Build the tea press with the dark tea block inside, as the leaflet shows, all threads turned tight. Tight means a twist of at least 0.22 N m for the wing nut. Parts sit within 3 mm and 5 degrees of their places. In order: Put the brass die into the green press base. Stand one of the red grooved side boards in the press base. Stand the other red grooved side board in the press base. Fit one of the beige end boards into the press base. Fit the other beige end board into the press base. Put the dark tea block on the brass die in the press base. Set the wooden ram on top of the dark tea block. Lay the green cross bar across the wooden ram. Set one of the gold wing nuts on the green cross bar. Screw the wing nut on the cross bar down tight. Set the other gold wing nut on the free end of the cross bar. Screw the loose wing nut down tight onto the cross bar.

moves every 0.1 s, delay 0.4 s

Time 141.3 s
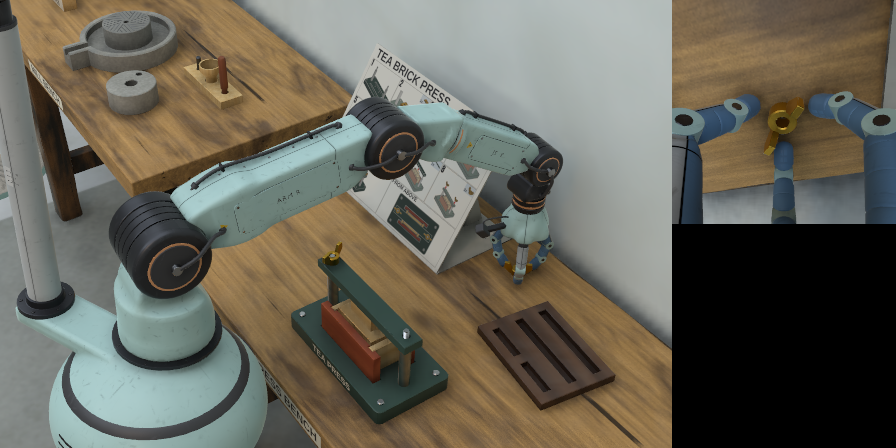C539 R586811598500600500518500598046t500470647i527516647m473515646e517711560

Rt500514499i489494500m511494500
Rt500504500i493496500m510494500
Rt500508496i491494495m509495495
Rt500518490i480487486m518489487
Rt500527483i471482476m527484478
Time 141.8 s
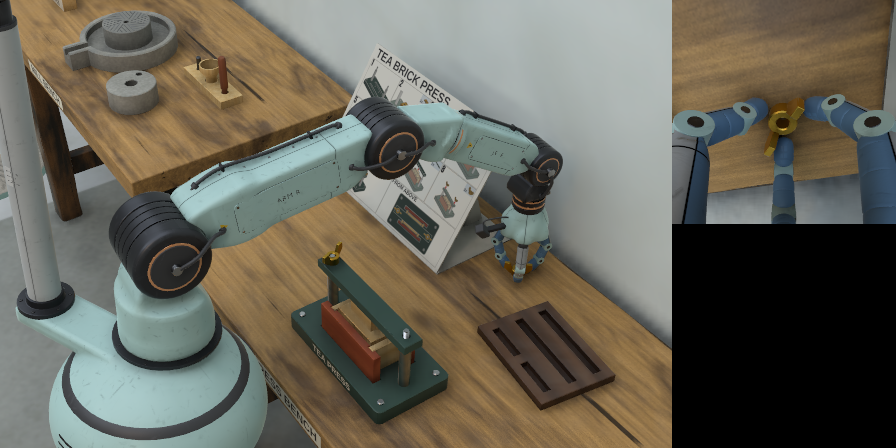C539 R586810598500600500518500598026t500481647i518511647m481511647e517710560

Ri472481477
Ri473481478
hold
Ri474480479
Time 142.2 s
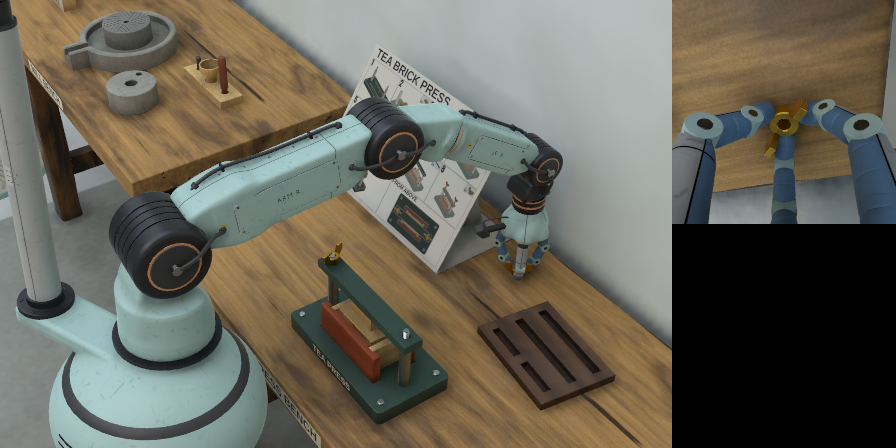C539 R586810598500600500518500598018t500483646i515510646m486509645e517711560

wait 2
R499493498
R497486495501500500500
R490480486502500497500i474479479
R483477477503501494500
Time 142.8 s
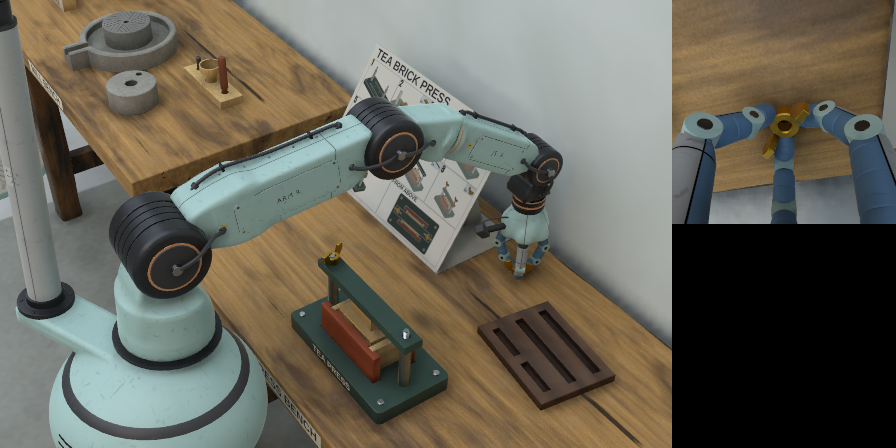C539 R586810598500600500518500598017t500484646i514510645m486508645e517711560

R476474469505501491500
R471475465506500488500
R467475460506500487500i475478478m525484481
R464474456505501488500
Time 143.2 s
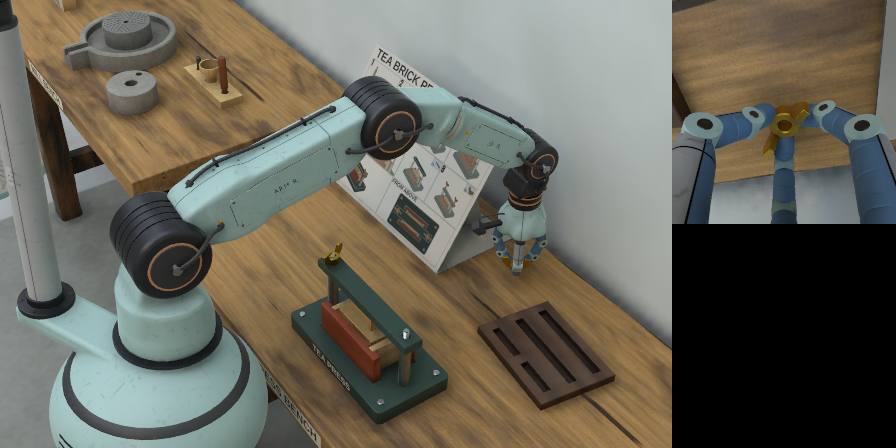C539 R583804594504600502518497598017t500484646i514510645m486508645e515700558

R463474454503501492500
R463475454500501497500
R463476454498501501500
R463476454497501502500
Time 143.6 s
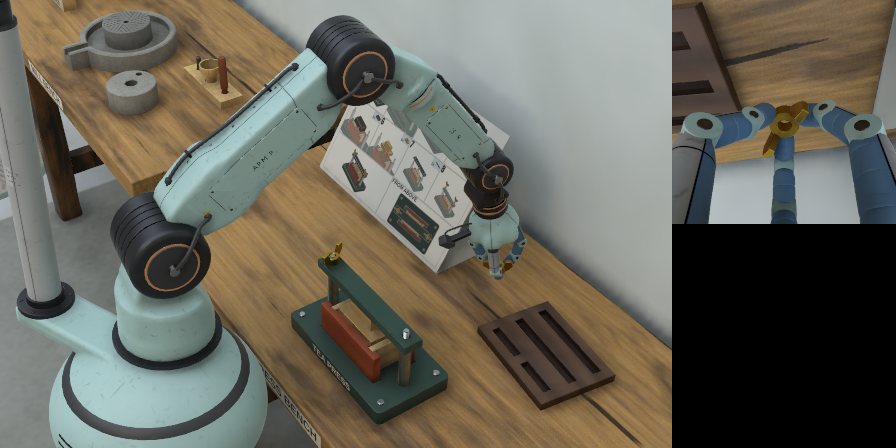C539 R568790575525596512518483597017t500484646i514509645m486508645e500664546

R464476454496501506500
R464477453495501511500i475478478m524485482
R465479453494501514500
R465481453494501516500
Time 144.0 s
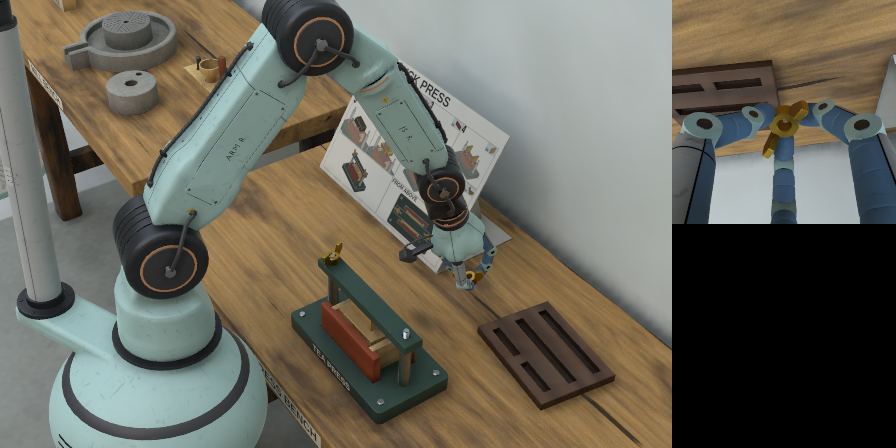C539 R552779555529595510518484597017t500484646i514509645m486508644e486648535

R468486457495501515500
R473492464496500512500
R481500474497500508500
R489507485i475478478m523485483
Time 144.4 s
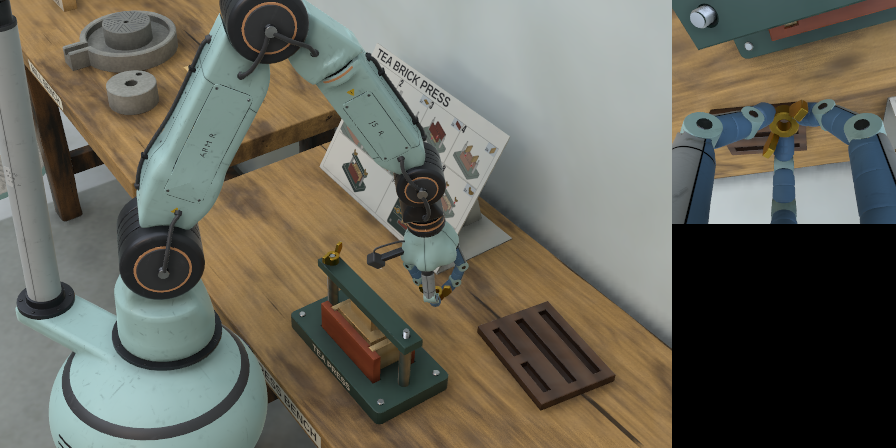C539 R536769535512599504522494597017t500484646i515509645m486508644e474639526

R495508493
hold
hold
hold
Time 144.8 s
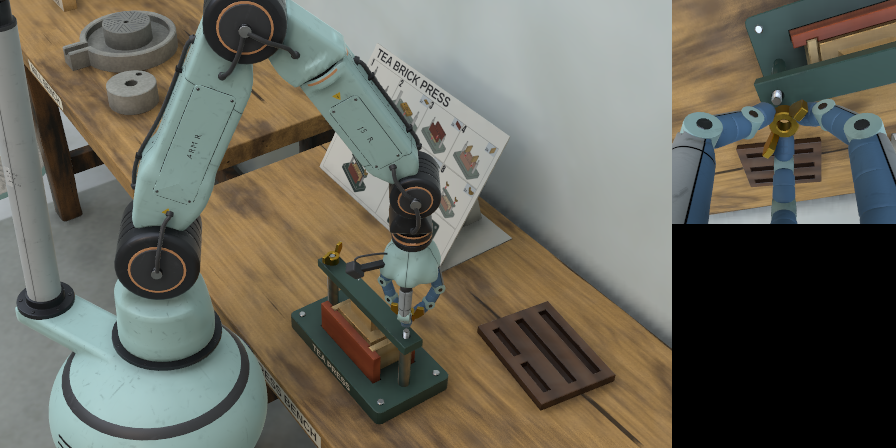C539 R527769523501600500522499597017t500483646i515509645m486508644e472638523

R501501500498500502500
R504501499496500505500i475477478m523485484
R505502499495500506500
R503503500
R501504500499500501500
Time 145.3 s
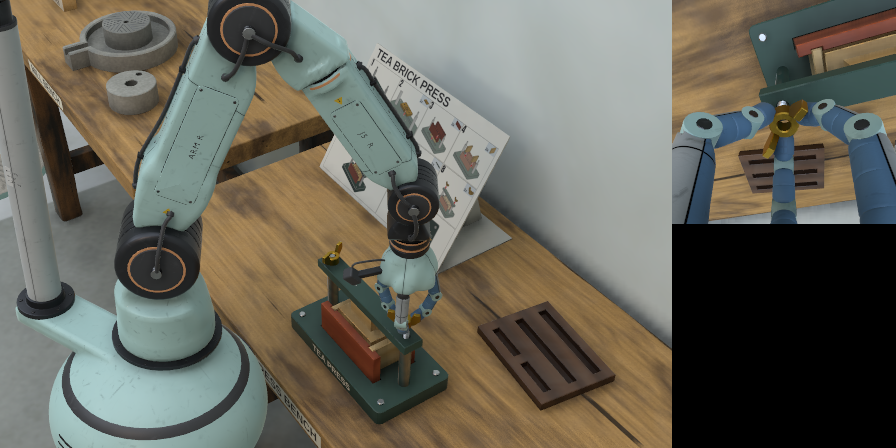C539 R526770522500600500522500597017t500483646i515509645m486508644e474639523

R500504500
R500504500m522485485
R500504500
R500504500
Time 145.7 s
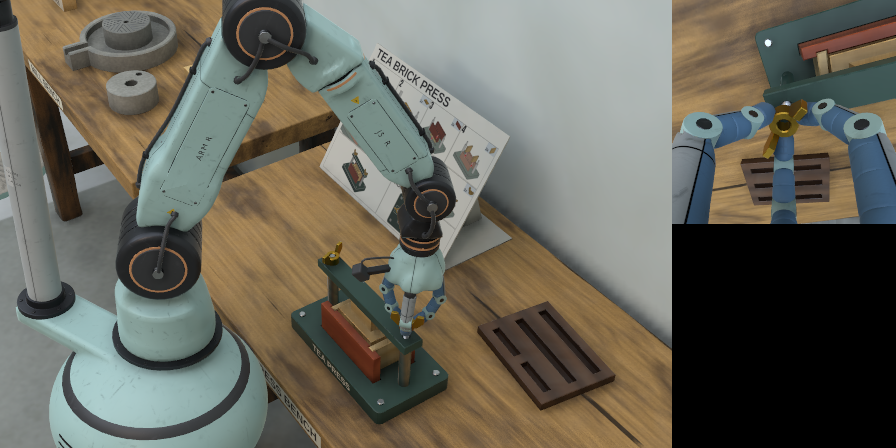C539 R527771522493600495522507597017t500483646i515509645m486508644e478641524

R500505500
R500505500
R500505500
R500504499500509500500
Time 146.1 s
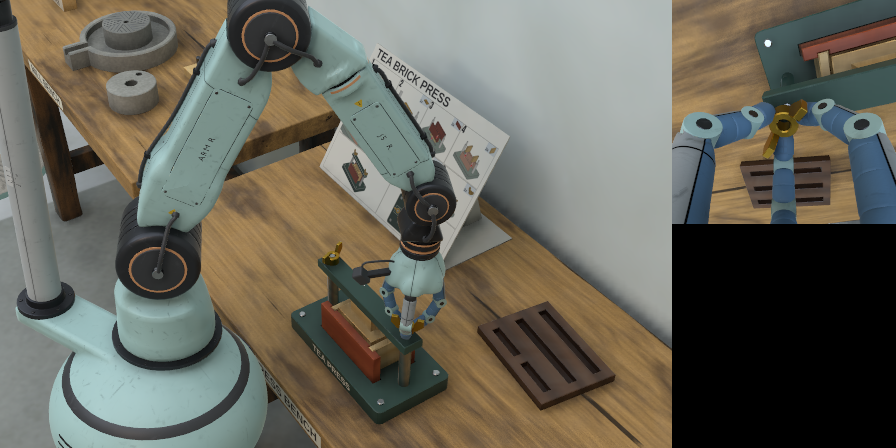C539 R527773522493600495522507597017t500483646i515509645m486508645e479641524

R501502499500530500500t500526484i475477478m521486486
R501502499499548500500
R500502498499555501500
R499502499499555501500m518485487
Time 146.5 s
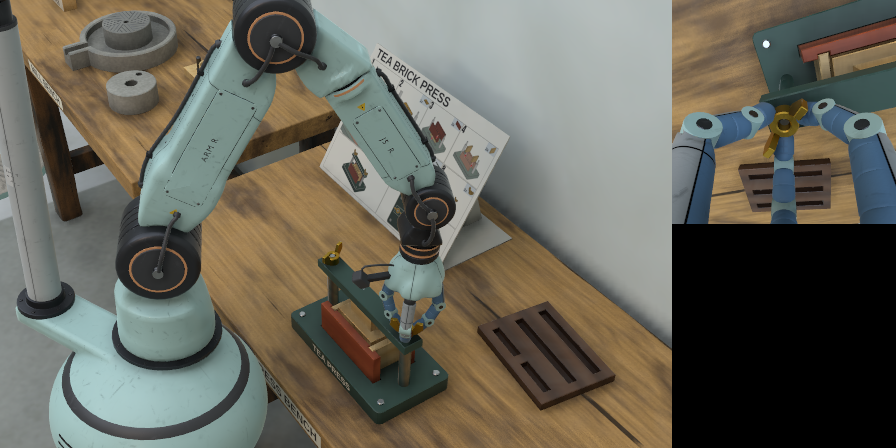C539 R527775522493600495524507597017t500483646i515508645m486508644e480642524

R499502499499555501500
R499502499500556500500
R499502500500556500500
R499502500499547501500
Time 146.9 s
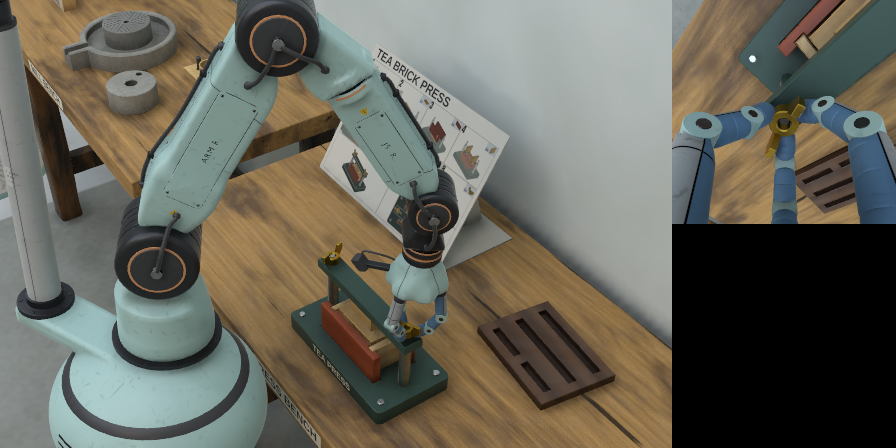C539 R528775522491600500581508559017t500483646i517507646m488508644e482643522

R500502500499526501500t501527483i473480478m517484487
R500502501500508500500
hold
hold
